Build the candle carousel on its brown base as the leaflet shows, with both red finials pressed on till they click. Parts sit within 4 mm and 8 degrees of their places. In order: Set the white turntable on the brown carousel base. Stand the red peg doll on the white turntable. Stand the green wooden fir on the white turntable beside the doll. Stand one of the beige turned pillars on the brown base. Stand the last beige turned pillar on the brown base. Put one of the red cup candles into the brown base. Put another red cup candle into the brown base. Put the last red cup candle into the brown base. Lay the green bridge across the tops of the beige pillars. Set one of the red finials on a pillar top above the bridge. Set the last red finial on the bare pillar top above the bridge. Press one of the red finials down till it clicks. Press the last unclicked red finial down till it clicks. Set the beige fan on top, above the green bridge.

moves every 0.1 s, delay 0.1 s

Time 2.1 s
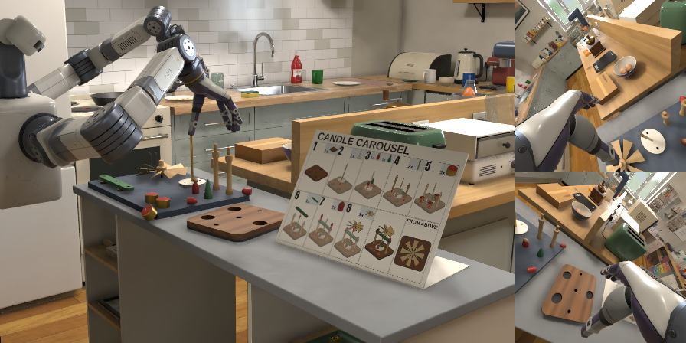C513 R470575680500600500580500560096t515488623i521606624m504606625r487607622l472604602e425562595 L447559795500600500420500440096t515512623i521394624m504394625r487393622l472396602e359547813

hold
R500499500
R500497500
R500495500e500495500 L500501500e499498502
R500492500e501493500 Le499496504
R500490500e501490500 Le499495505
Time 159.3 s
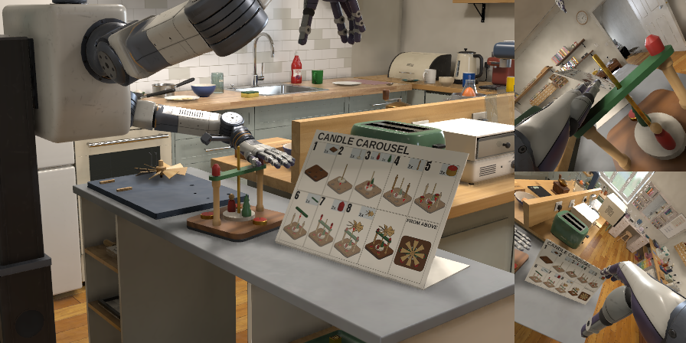C513 R532515597500600500580500560096t515488623i521606624m504606625r487607622l472604602e487503512 L503616700528589463449546573029t555396574i527357597m504347602r482355597l460377585e402570733

L499504500499500500500
L500493500
L501483499e496492507
L500473498
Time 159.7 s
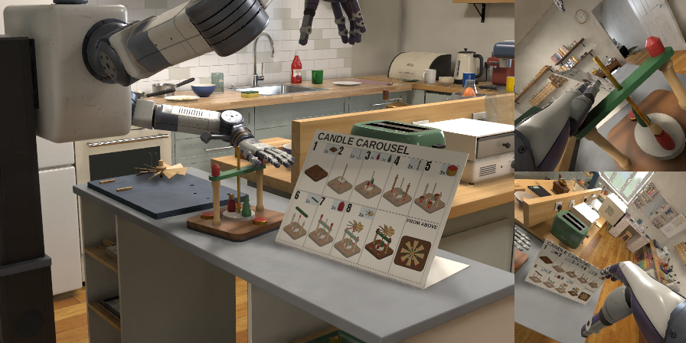C513 R533516598500600500580500560096t515488623i521606624m504606625r487607622l472604602e487503512 L504613700527589463449546573029t555396574i527357597m504347602r482355597l460377585e401568735

L494465494
L489461488
L484459483
L481463479e482483515
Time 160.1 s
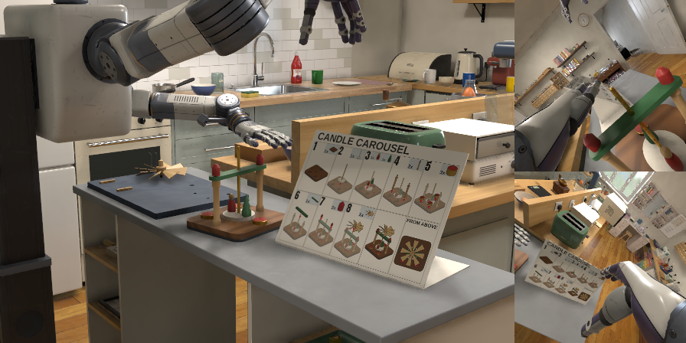C513 R532515597500600500580500560096t515488623i521606624m504606625r487607622l472604602e487503512 L500598696528589463449547572029t555396574i527357597m504347602r482355597l460377585e396563740

L476477474
L473492470
L469509465
L467519463499501500500
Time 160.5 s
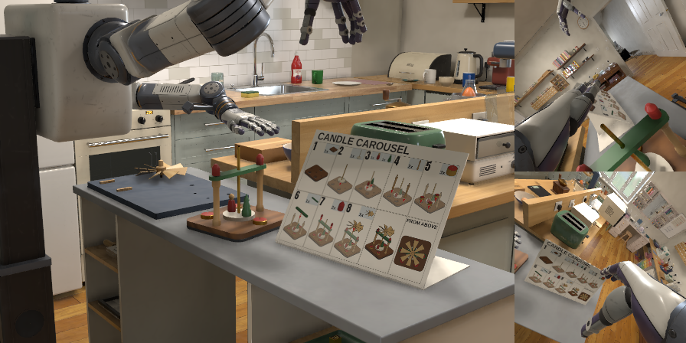C513 R533516597500600500580500560096t515488623i521606624m504606625r487607622l472604602e487503512 L490593684528589463449547572029t555396574i527357597m504347602r482355597l460377585e388561744

L466525463e480509499
L468526465
L475526471
L483526480
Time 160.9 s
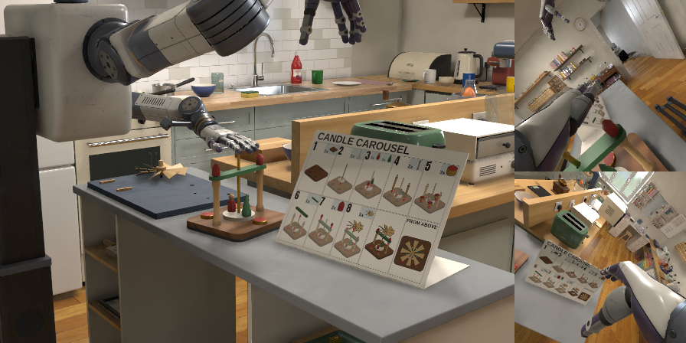C513 R533516597500600500580500560096t515488623i521606624m504606625r487607622l472604602e487503512 L477603671528588462449547572029t555396574i527357597m504347602r482355597l460377585e381564743

L492522490
L497516497
L500509500
hold
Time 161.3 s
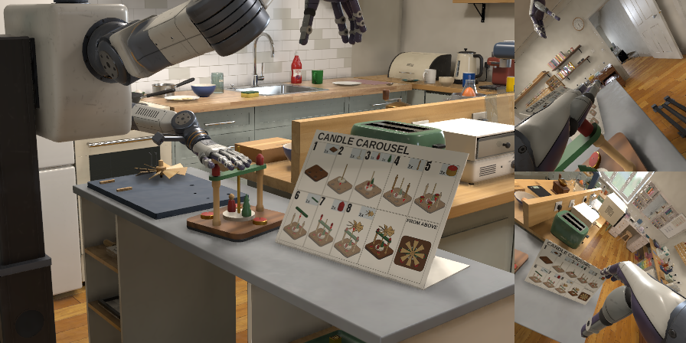C513 R533516597500600500580500560096t515488623i521606624m504606625r487607622l472604602e487503512 L475610668527588462450547572029t555396574i527357597m504347602r482355597l460377585e379568741

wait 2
L500502501
L500505501
L500508500
L500510500
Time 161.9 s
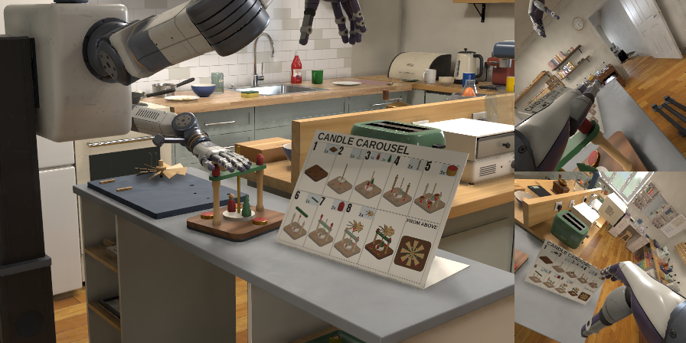C513 R533516597500600500580500560096t515488623i521606624m504606625r487607622l472604602e487503512 L475612668527588462449547572029t555396574i527357597m504347602r482355597l460377585e379569740

L500510500
L500509500
L500509500
L499511500
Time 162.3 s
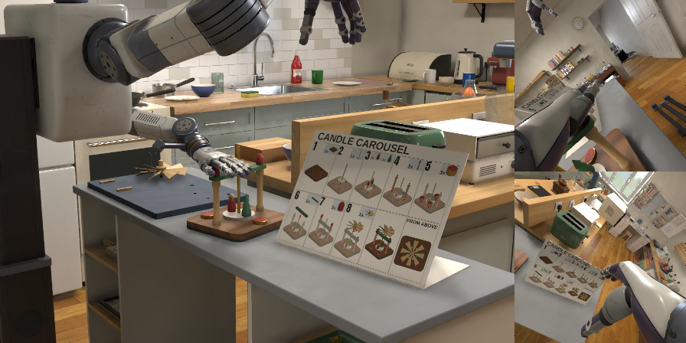C513 R532515597500600500580500560096t515488623i521606624m504606625r487607622l472604602e487503512 L475614668528588462450547572029t555396574i527357597m504347602r482355597l460377585e379571739

L499513500499500501500
L499515500
L499516501
L499515501
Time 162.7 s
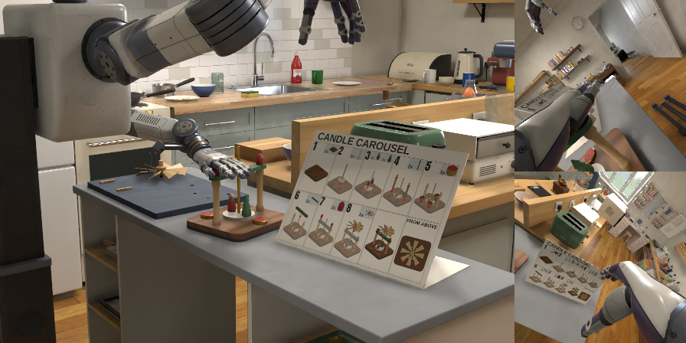C513 R532515597500600500580500560096t515488623i521606624m504606625r487607622l472604602e488503512 L475616668528588462450547572029t555396574i527357597m504347602r482355597l460377585e379571739

hold
hold
hold
L498513500e498505497
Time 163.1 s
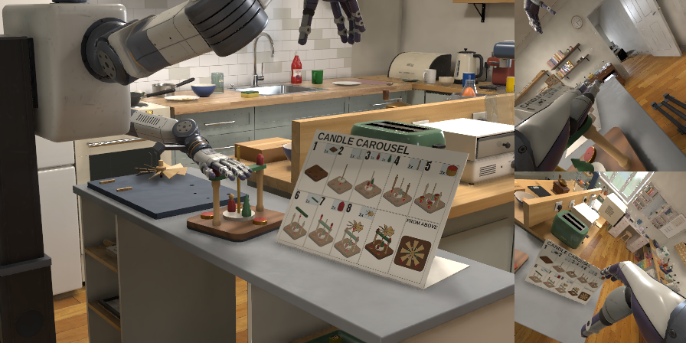C513 R532515597500600500580500560096t515488623i521606624m504606625r487607622l472604602e488503512 L475616668528589463449546573029t555396574i527357597m504347602r482355597l460377585e380571739

L498510500
L498505500
L499500500
L499494499
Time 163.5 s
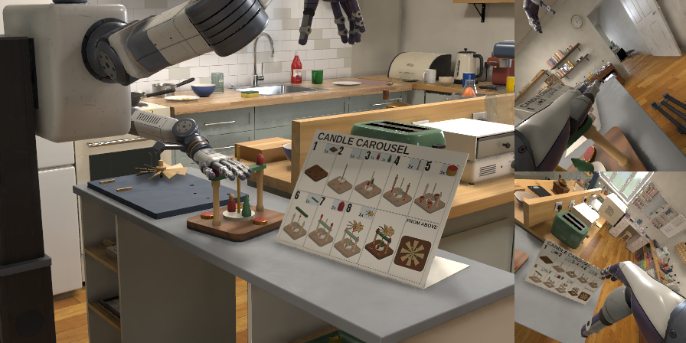C513 R532516597500600500580500560096t515488623i521606624m504606625r487607622l472604602e487503512 L475615668527589463449546573029t555396574i527357597m504347602r482355597l460377585e380569740

L500487499
L500476499
L500468500
L499461500
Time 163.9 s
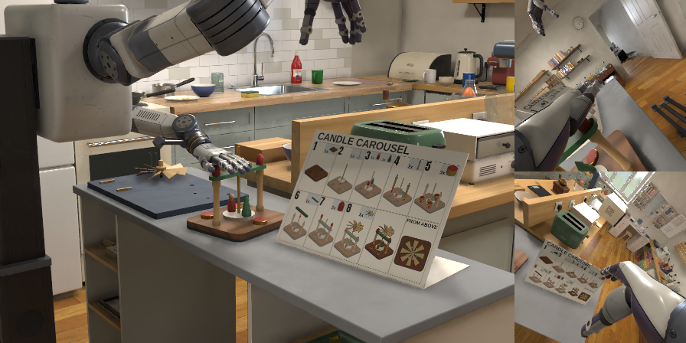C513 R533516597500600500580500560096t515488623i521606624m504606625r487607622l472604602e487503512 L475609668527588461449547572029t555396574i527357597m504347602r482355597l460377585e380566742

L500456500e504476513
L500456500
L500459500
L500469500
